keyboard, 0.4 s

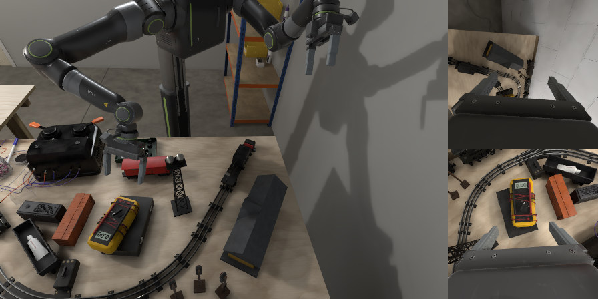R -289 642 476, -13 86 -49, -97 0 26, 110. L 289 306 635, -4 77 -64, 8 -64 -77, 110. Camera 824, 5 72 69, 100 -6 0

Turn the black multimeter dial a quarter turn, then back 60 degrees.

esc
